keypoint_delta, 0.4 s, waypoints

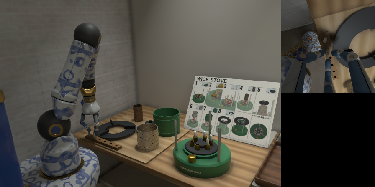R -277 486 1113, -1 100 1, 99 1 13, 23, tips 0 -20 146, 17 9 146, -17 10 147. Base. Camera 559, -2 27 96, 100 7 0

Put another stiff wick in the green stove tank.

R500520501513500500485500497t500507500i494497500m508495500 B501499500
